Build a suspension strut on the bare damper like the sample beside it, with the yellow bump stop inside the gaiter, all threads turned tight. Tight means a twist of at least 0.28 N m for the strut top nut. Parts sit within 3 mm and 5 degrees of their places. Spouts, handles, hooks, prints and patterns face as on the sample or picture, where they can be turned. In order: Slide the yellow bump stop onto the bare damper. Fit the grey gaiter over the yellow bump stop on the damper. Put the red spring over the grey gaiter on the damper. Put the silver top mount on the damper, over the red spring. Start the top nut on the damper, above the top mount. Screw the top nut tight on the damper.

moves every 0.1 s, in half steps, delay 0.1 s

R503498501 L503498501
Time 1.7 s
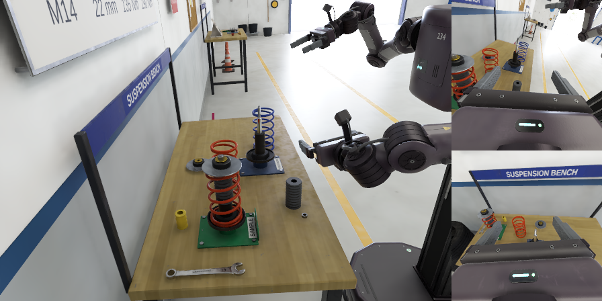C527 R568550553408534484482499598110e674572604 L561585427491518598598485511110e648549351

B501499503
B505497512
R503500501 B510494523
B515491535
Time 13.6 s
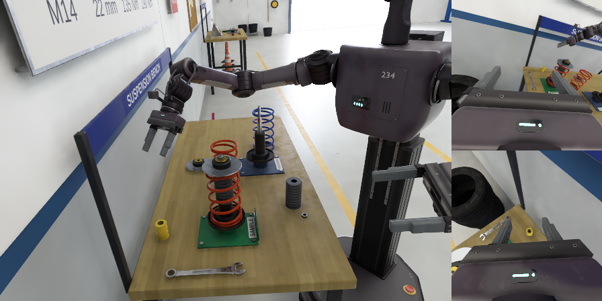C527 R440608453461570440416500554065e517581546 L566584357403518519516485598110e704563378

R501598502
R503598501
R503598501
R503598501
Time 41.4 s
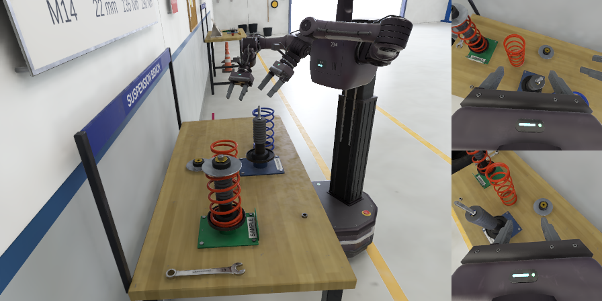C527 R505608591460570440416499555060e539564707 L533589542433572483476500597102e635536504

L435546445499502503507
L436562451e473532502
L438570456e470530505
L442574462499500504500
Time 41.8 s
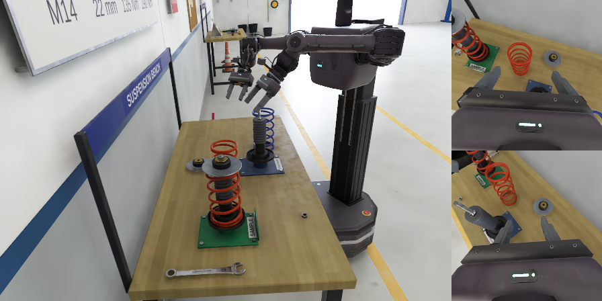C527 R505608591460570440416499555060e539564707 L517602529432571484477500597110e629544504

L443578465
L446580467499502503500
L449580470
L459570475
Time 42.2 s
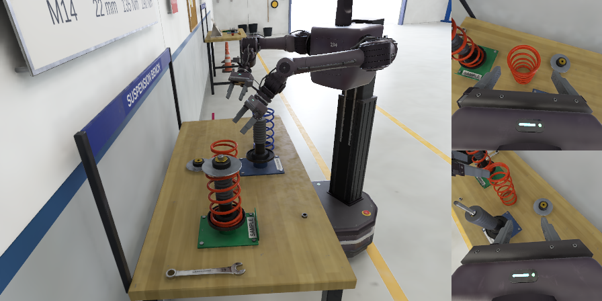C527 R505608591460570440416499555060e539564707 L505617522431570484478501598110e623551505

L469554482501500504500
L485528492
hold
hold
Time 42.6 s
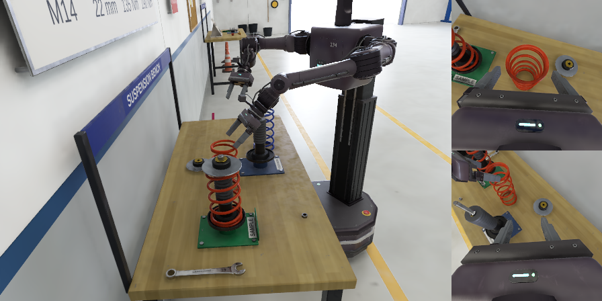C527 R504608591460570440416499555060e539564707 L499627518430570484478500598110e618558508

hold
L489512499
L476526497
L472532496
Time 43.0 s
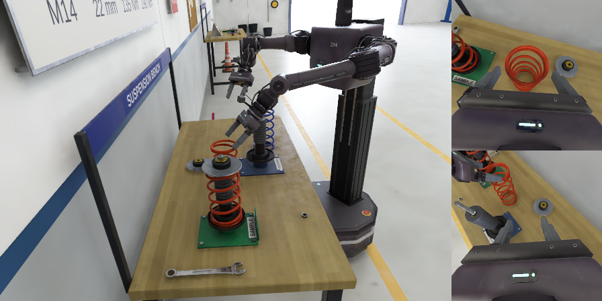C527 R505608591460570440416499555060e539564707 L496630518430570484478500598110e615560510

L474526496
L480520496
L484516497
L486516496
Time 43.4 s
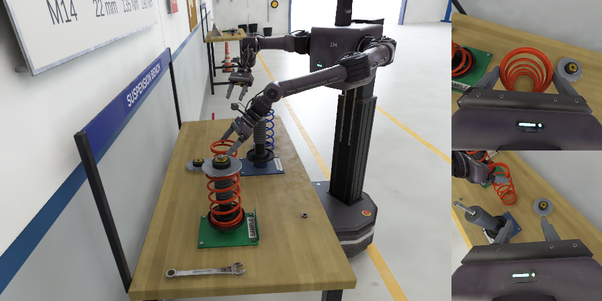C527 R505608591460570440416499555060e539564707 L491635517430569484478500598110e612563513

L486518496
L484516497
L486514496
hold
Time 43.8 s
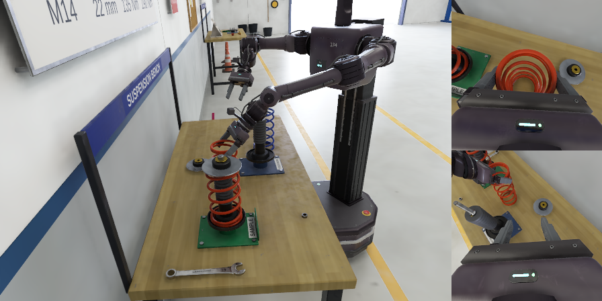C527 R504608591460570440416499555060e539564707 L487639516430569484478500598110e608565516

L502500499
hold
L502498499500500500484
hold
hold
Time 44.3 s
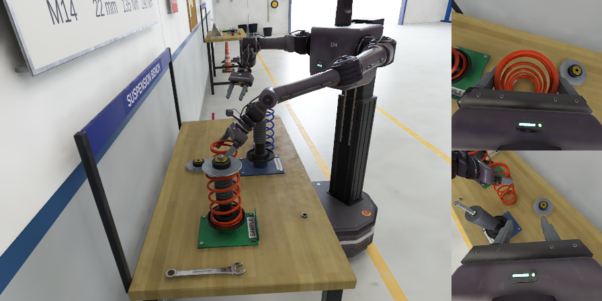C527 R505608591460570440416499555060e539564707 L486640516430570484478500598110e607566517

L504498501
hold
hold
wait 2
L506468500
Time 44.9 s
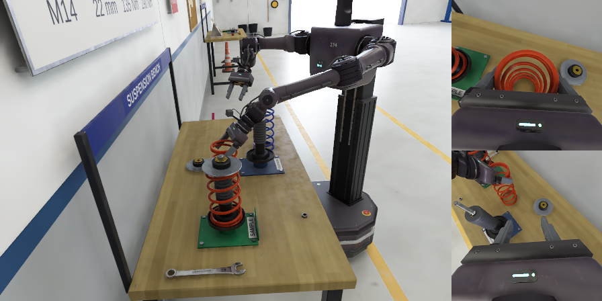C527 R504608591460570440416499555060e539564707 L486640516430570484478500598108e607566517

L509434501
L513392502499498503500
L526362509499496504500e520432483
L533358513499494504500
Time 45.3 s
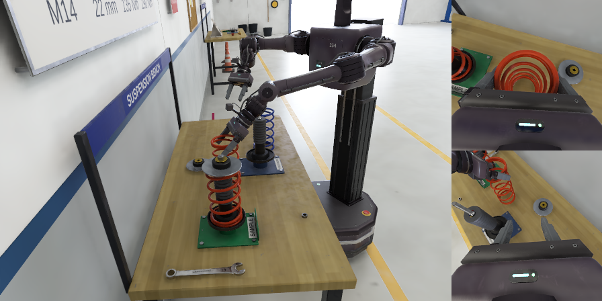C527 R504608591461570440416499555060e539564707 L489628517431571484477501597108e611557513

L531366511499494504500
L528374510501494504500
L526374511501494504500
L528374516
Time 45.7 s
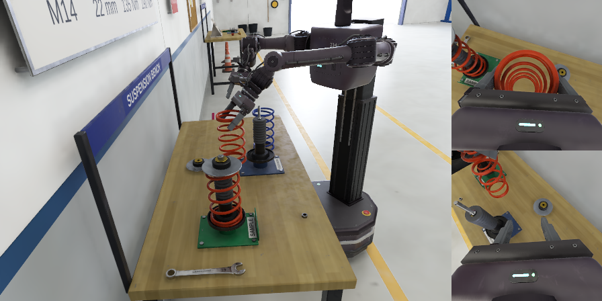C527 R504608591460570440416499555060e539564707 L496603519432571481473500596108e616545511

L532372521499496504500
L536374527499494504500
L537376532499494504500e507448517
L540382540501494502500e507446521
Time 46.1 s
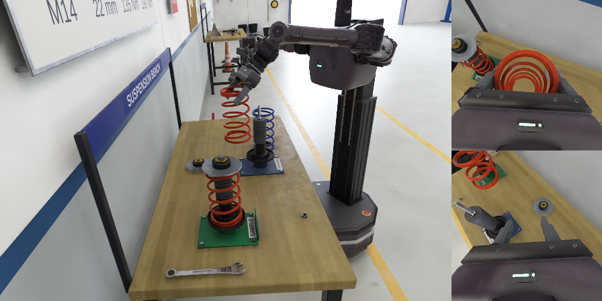C527 R504608591460570440416499555060e539564707 L503580524433570478470501595108e620535513

L542388548501494502500e505450524
L547404563499496504500e506452525
L555424575499496504500e514440531
L562452585501496504500e521432535
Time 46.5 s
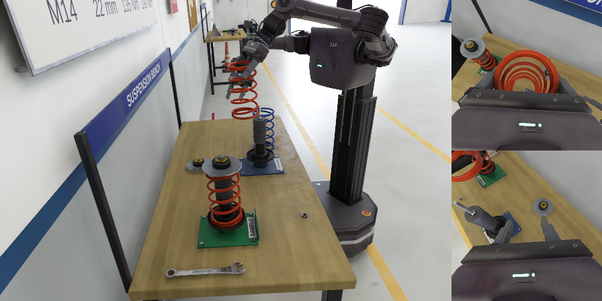C527 R504608591460570440416499555060e539564707 L512562535433570476466501594108e622523518

L566478584499494503500e525434538
L560496571499496503500e522444537
L548500552499498503500e522456531
L529494525e513474521
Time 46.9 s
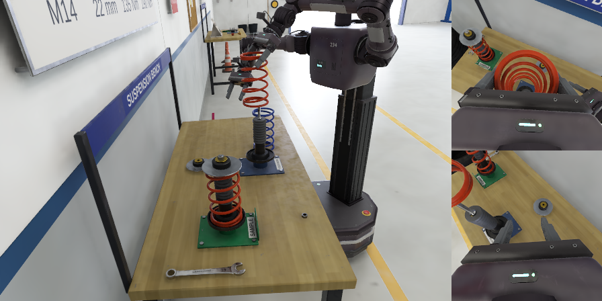C527 R504608592460570440416499555060e539564707 L524561552434570474463500593108e628511525

L512488505e503490510
L506484498501498502500e497496505
Le497498503
hold
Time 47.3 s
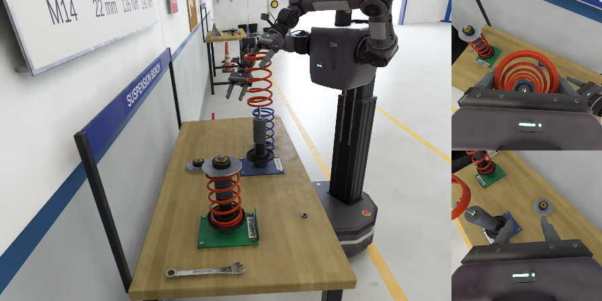C527 R504608591460570440416499555060e539564707 L526562554434570473462500593108e629510526

hold
L507488502
L507488502
L507486502
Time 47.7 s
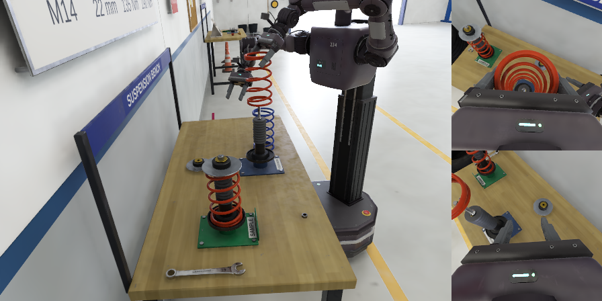C527 R504608591460570440416499555060e539564707 L526561554434570473462500593108e629510526

hold
hold
L509490501
hold
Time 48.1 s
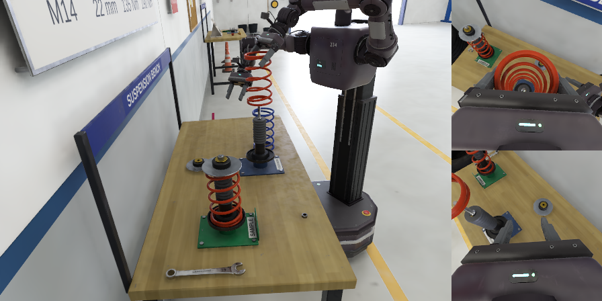C527 R504608591460570440416499555060e539564707 L526561554434570473462500593108e629510526

L506500500
L504518499
L504542499
L504562499e482522491
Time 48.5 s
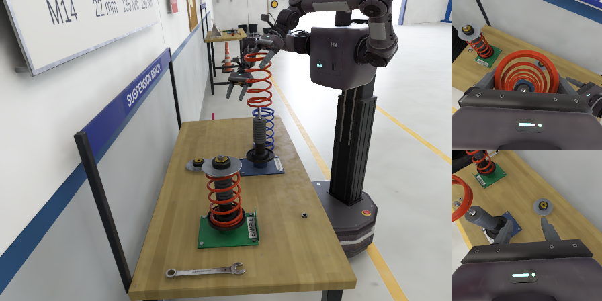C527 R504608591460570440416499555060e539564707 L526565554433570473462500593108e627512524

L506576500e478526490
L509582501e474530489
L509586503e470532492
L507586502e469534495
